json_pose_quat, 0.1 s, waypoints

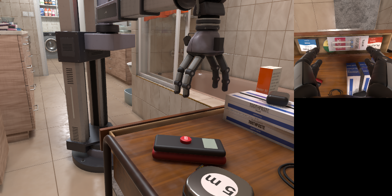R 651 -624 702, 0 0 -100, 71 70 0, 120, tips 18 -68 147, 18 68 146, -18 68 147, -18 -68 147. Camera 665 -1194 844, -27 91 -30, 96 29 1
{"arm": {"position": [0.651, -0.624, 0.702], "rotation": [0.001, 0.387, 0.922, -0.001], "gripper": 0.120, "thumb": [0.018, -0.068, 0.147], "index": [0.018, 0.068, 0.146], "middle": [-0.018, 0.068, 0.147], "ring": [-0.018, -0.068, 0.147]}}

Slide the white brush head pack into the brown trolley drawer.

{"done": true}
